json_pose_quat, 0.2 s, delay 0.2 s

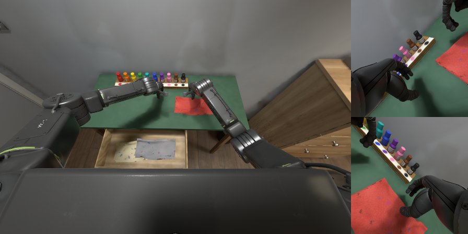R 593 -96 880, 0 0 -100, 99 13 0, 35, tips 13 16 104, 20 63 106, 5 63 106, -9 34 55, -18 33 50. L 596 93 880, 0 0 -100, -99 17 0, 35, tips 12 -15 104, 20 -63 105, 5 -63 106, -8 -34 55, -18 -33 50. Base. Head 0 62. Camera 120 1 1492, 47 0 -88, 0 -100 0
{"right": {"position": [0.593, -0.096, 0.880], "rotation": [0.002, -0.660, -0.751, 0.001], "gripper": 0.035, "thumb": [0.013, 0.016, 0.104], "index": [0.020, 0.063, 0.106], "middle": [0.005, 0.063, 0.106], "ring": [-0.009, 0.034, 0.055], "little": [-0.018, 0.033, 0.050]}, "left": {"position": [0.596, 0.093, 0.880], "rotation": [0.000, -0.646, 0.764, -0.001], "gripper": 0.035, "thumb": [0.012, -0.015, 0.104], "index": [0.020, -0.063, 0.105], "middle": [0.005, -0.063, 0.106], "ring": [-0.008, -0.034, 0.055], "little": [-0.018, -0.033, 0.050]}, "base": [0.000, 0.000, 0.000], "head": [0.002, 1.082]}

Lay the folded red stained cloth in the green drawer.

{"right": {"position": [0.592, -0.098, 0.879], "thumb": [0.013, 0.015, 0.104]}, "left": {"position": [0.595, 0.091, 0.881], "rotation": [0.001, -0.646, 0.764, -0.001], "index": [0.020, -0.064, 0.105], "middle": [0.005, -0.063, 0.105], "little": [-0.018, -0.033, 0.049]}, "base": [0.001, -0.092, 0.000]}
